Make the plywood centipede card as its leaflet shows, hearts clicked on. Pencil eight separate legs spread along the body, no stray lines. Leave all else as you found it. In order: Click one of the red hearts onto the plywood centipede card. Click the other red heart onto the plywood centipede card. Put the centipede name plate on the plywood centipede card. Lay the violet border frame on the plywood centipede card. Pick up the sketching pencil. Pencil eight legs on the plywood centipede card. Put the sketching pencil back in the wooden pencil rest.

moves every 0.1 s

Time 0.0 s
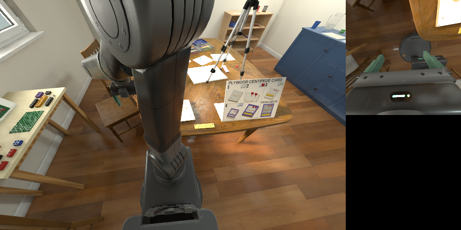C552 R448611352500600500600500508110e496506288

hold
R495506503
R487516509500499500500
R477527515500498500500
R469536520500497500500
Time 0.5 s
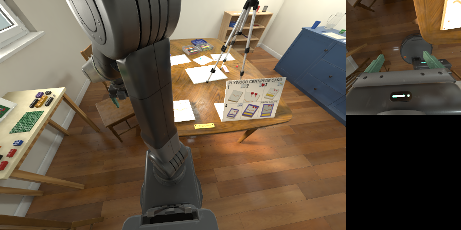C552 R441619357500600500600500510110e488507295

R466539522500496500500
R468537521
R475529517500498501500
R483520511501498501500
R491510506
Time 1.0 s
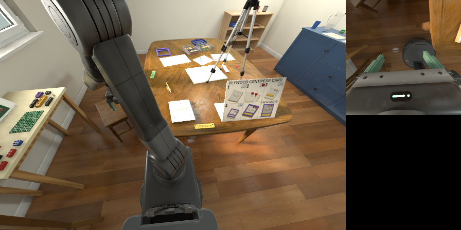C552 R427636366501600500599499515110e468513311

R497503502
hold
hold
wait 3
R502499499
hold
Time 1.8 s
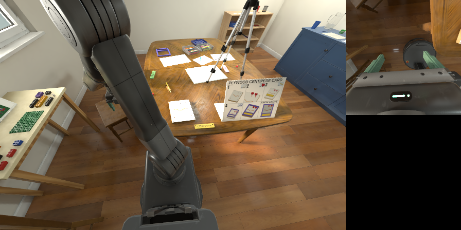C552 R427636366500600500599500515110e467514312

hold
R501500502500499500460
R505503513500496500460
R510508526500492500460
R515514542500487500500
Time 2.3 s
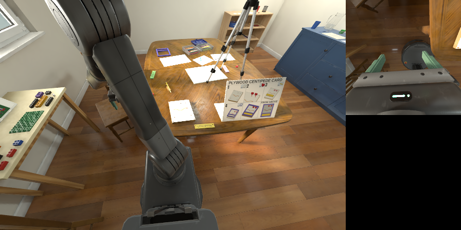C552 R428637370500600500598500519104e466515316

R518519553500484500460
R520521559500482500476
R521520560500481500500
R522520560501481500500
R521520560501482500500
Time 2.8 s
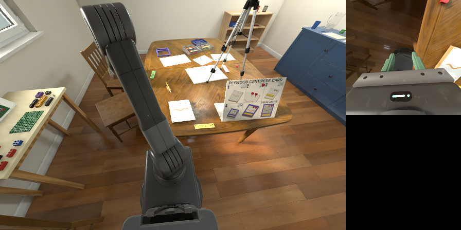C552 R438648400500600499587500549047e462527340

R521520560501482500500
R521520560501481500500
R521521559501481500500
R520521557501482500500
R517522551501485500500
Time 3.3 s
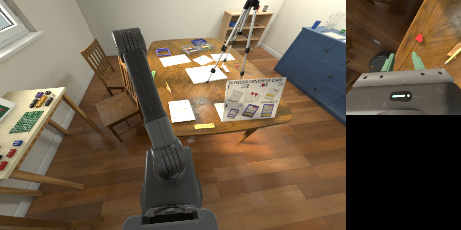C552 R450661436500600499562501578047e464546363

R514523542501487500500
R509522526501491500500
R505518512501496500500
R502509504
hold
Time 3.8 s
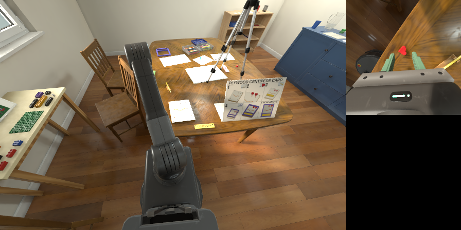C552 R454671449500600500551500586047e465559373

hold
R500499499
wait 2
R500499499
R499499499
hold
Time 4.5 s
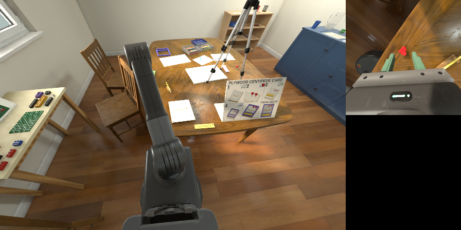C552 R454671449500600500551500586047e465559373

hold
hold
R501510498
R500520497
R500522498500501500500
R500518498
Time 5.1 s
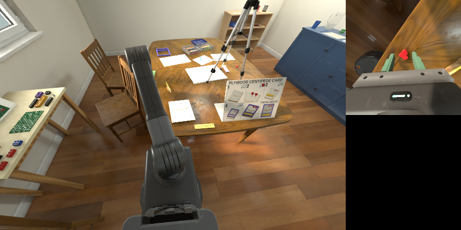C552 R454679448500600500552500586047e464563375

R500510498
hold
hold
R501499499500500500460
R501499499500500500460
R501499500500500500460
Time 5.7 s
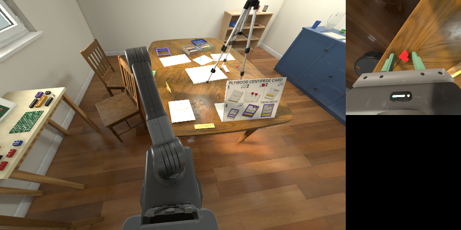C552 R454681448500600500552500586047e464564376

hold
R500499499500500501467
hold
hold
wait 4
R501486499
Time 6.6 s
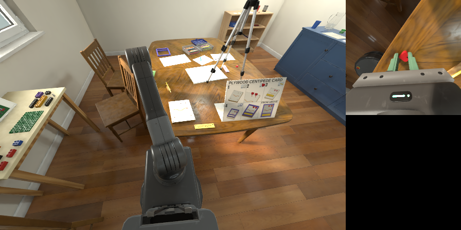C552 R454681448500600500552500586024e464564376

R502474499
R507470497500499500500
R515474493500496500500
R529479487500492500500
R543484482500489500500
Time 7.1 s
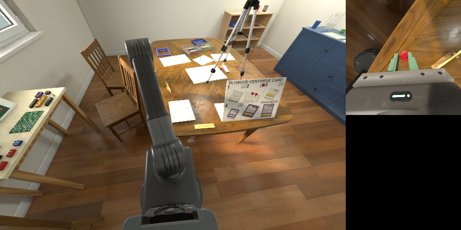C552 R460668445500600500546500589024e469554371

R553490478500486500500
R557494476500485499500
R559497475500485499500
R559497475500484500500
R558497475500484500500
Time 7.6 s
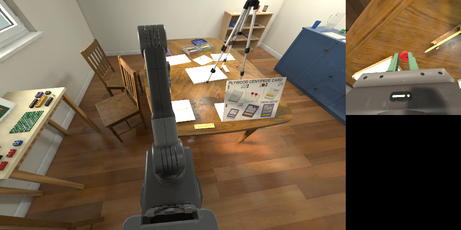C552 R491665433499600500519500598024e485542366

R558496475500485499500
R558497476500485499500
R555499476500485499500
R548502479499487500500
R539506483499489500500
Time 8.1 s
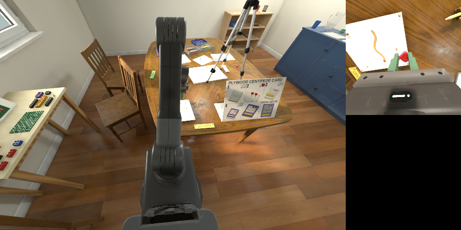C552 R521664420499600500492500600024e502536362

R525510489500493499500
R512512494500497499500
R504510497
R501506499
R499502499
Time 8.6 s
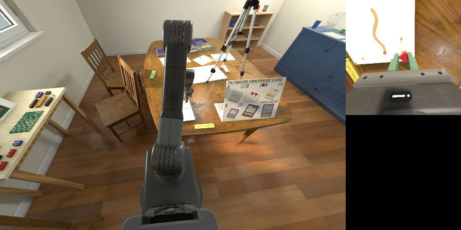C552 R528670417500600499485501599024e506539363

hold
R499500499501499500500
hold
R500499499500500500500
hold
hold
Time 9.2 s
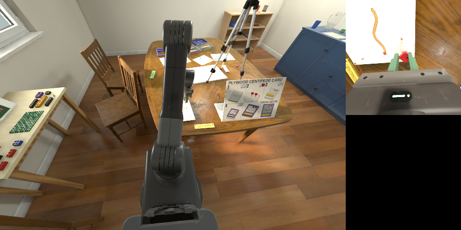C552 R528670417500600500484500599024e506539363

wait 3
R500502499
R500505499
R500506498
R499505498
R499503499
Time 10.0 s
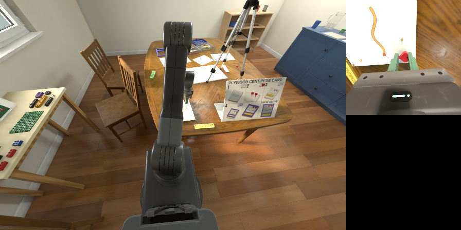C552 R528672417500600500484500599024e506540365

R500503500
R500504500
R500504499
R500506499
R500508499
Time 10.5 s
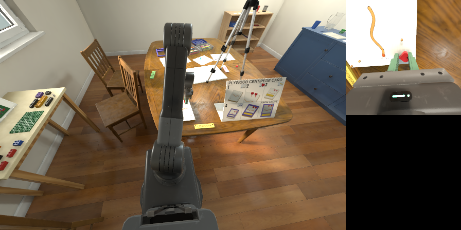C552 R529674417500600500484500599024e506541366

R499509499
hold
hold
R500503499
R500497499
R500494499
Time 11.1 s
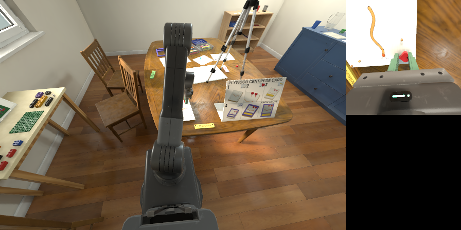C552 R528673417500600500484500599024e506541365

R499492499
hold
hold
hold
R500499498
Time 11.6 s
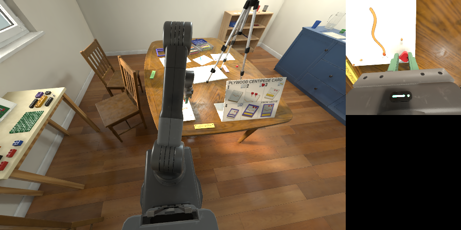C552 R528672417500600500484500599024e506540364

R499499498
R499500498
R499502499
R500504499
R500506499
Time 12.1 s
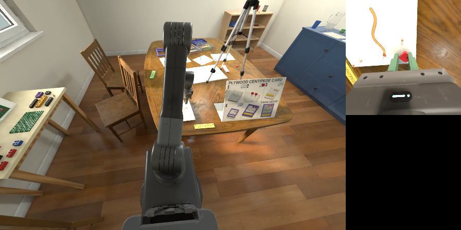C552 R528673417500600500484500599024e506540365

R500507499
R500508499
R500507499
hold
hold
R500503499
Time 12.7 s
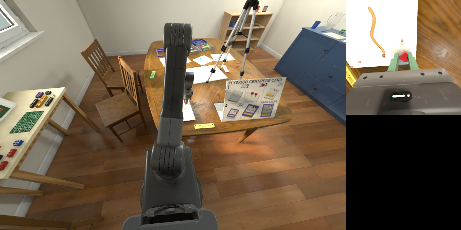C552 R528674417500600500484500599024e506541366

R500499499
R500498499
R500497499
hold
R499498499
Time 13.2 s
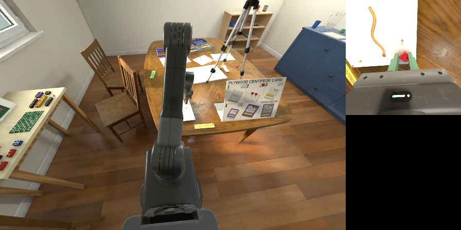C552 R528673417500600500484500599024e506541365

hold
hold
R500499499
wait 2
R500498499
R500496499
R500494499
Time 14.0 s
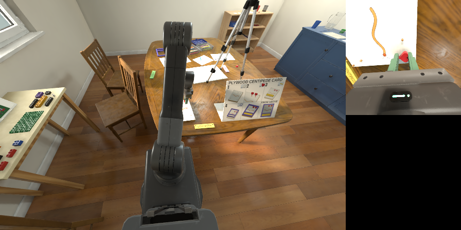C552 R528672417500600500484500599024e506540365

R499494499
hold
hold
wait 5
R500501500
R500503500
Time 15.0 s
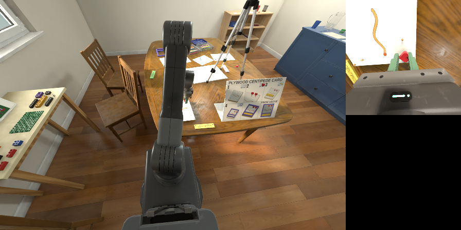C552 R528671417500600500484500599024e506540364

R500504500
R500503500
R500503499
R500503499
R500504499
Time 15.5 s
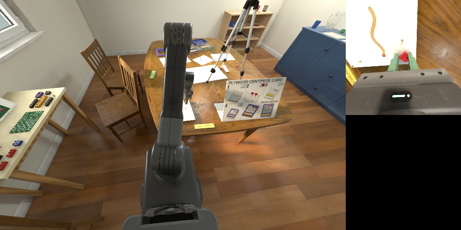C552 R528674417500600500484500599024e506541365

R500505500
R500510500
R500515499
R500510499
R500510499
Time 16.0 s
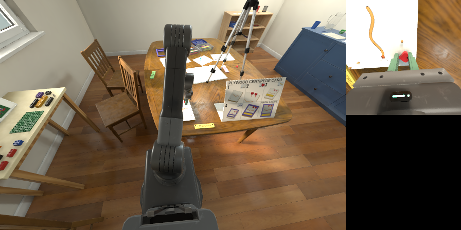C552 R528675418500600500484500599025e506542368

hold
hold
R500505499
R500500499
R500498499
R500497499
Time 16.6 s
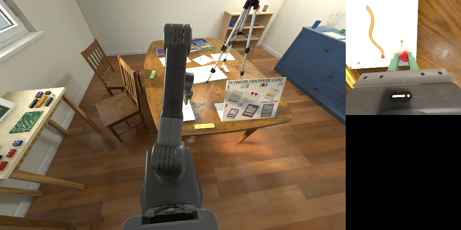C552 R528675417500600500484500599024e506542366

hold
R500498499
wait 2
R500497499
R500496499
R500495499
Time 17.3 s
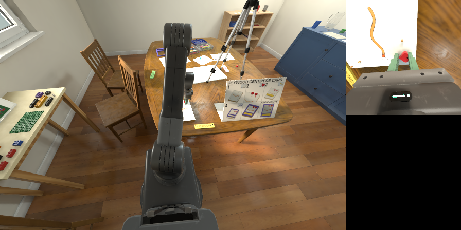C552 R528674417500600500484500599024e506541366

R500494500
hold
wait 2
R499499499
hold
R499499499
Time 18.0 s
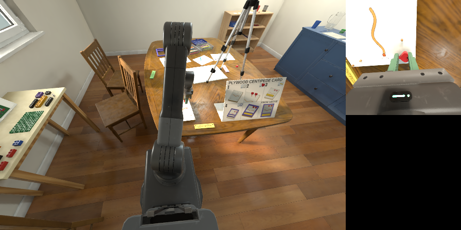C552 R528673417500600500484500599024e506540365

R499499499
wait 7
R500500499
hold
hold
hold
hold
hold
hold
R500500499
R500502499
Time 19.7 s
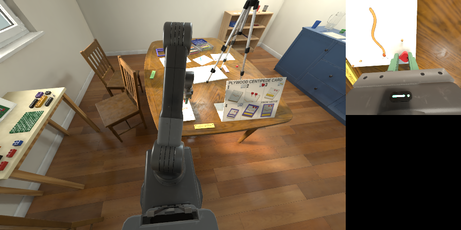C552 R528673417500600500484500599024e506540365

R500503499
R500503499
R500503499
R500505499
R500511499
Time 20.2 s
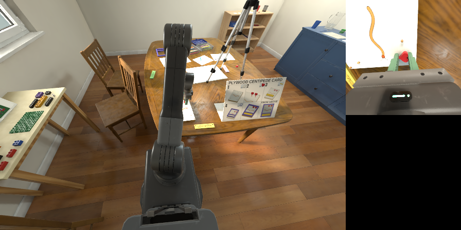C552 R528675417500600500484500599024e506542366

R500514499
R500514499
hold
hold
R500507499
R500500499
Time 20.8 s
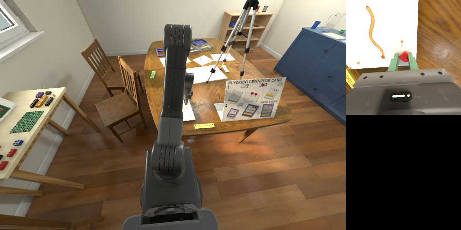C552 R528675417500600500484500599024e506542367

R500498499
R500497499
hold
R500498499
hold
hold
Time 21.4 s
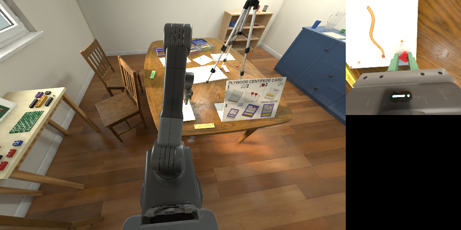C552 R528675417500600500484500599024e506542366

R500497499
R500496499
R500495499
R500494499
hold
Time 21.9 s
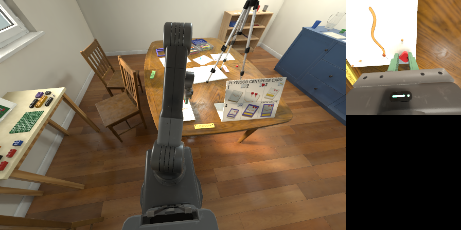C552 R528673417500600500484500599024e506540365

hold
hold
R499499500
hold
R499501499
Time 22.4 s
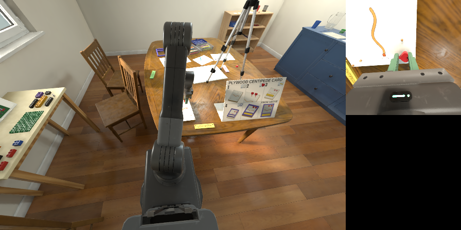C552 R528673417500600500484500599024e506540365

R499503499
R499504499
R500505499
R500510499
R500514499
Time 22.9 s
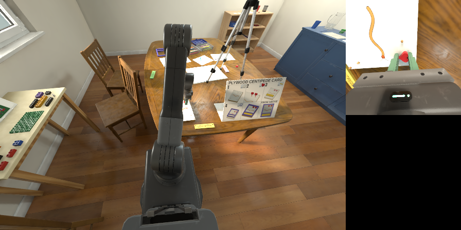C552 R528675417500600500484500599025e506542367

R500511499
hold
hold
R499506499
R499501499
R500498499
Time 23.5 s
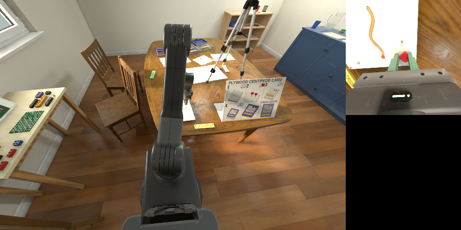C552 R528675417500600500484500599024e506542367

R500497499
hold
hold
hold
R499496499
R499495499
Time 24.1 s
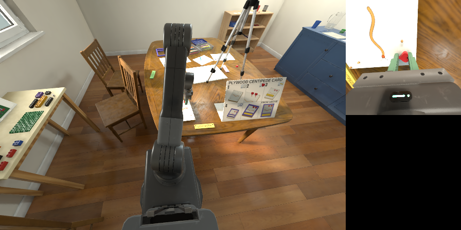C552 R528674417500600500484500599024e506542366

hold
hold
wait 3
R500497500
R500495499
R500496499
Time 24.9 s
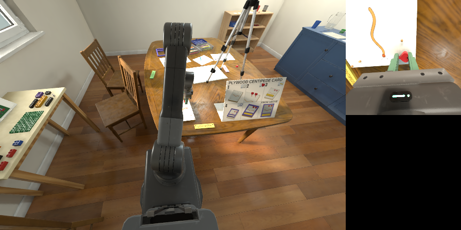C552 R528673417500600500484500599024e506541365

hold
R500501500
R500502499
R499503499
R499503499
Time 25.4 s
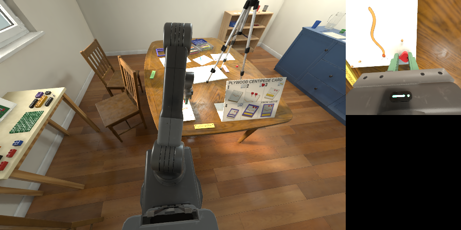C552 R528674417500600500484500599024e506541366

R500503499
R500503499
hold
hold
hold
R499500499500500500510
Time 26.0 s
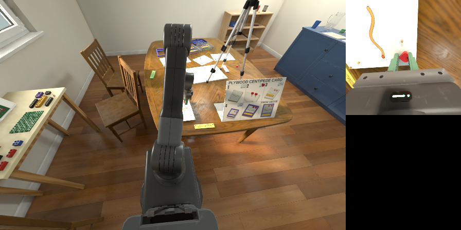C552 R528675417500600500484500599024e506542366

R499500499500500500507
hold
hold
hold
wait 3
R500498499
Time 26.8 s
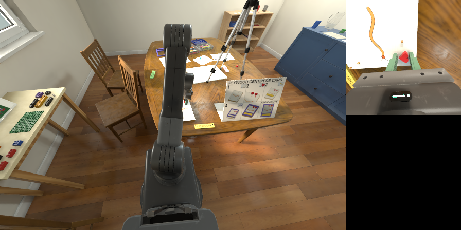C552 R528675417500600500484500599031e506542366

R500496499500500500468
hold
hold
hold
hold
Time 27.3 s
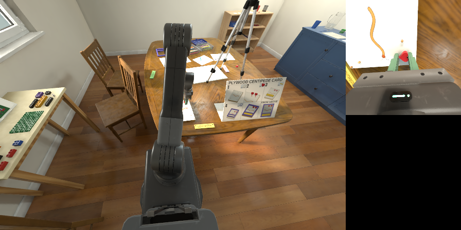C552 R528675417500600500484500599024e506541366

hold
hold
hold
R500501499
R500503499
R500505499
R500507499
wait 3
R499503499
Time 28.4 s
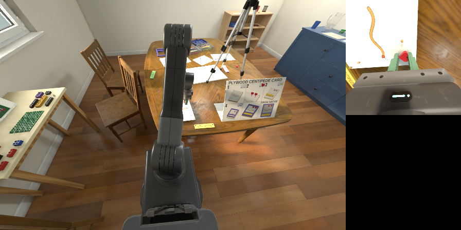C552 R528675417500600500484500599024e506542367

R499500499
R499499499
R500498499
R500497499
hold
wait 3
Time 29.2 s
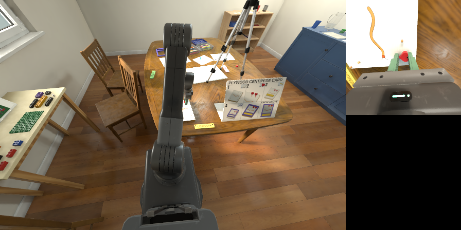C552 R528675417500600500484500599024e506541366

hold
hold
R499497499
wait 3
R500499499
R500499499500501500518
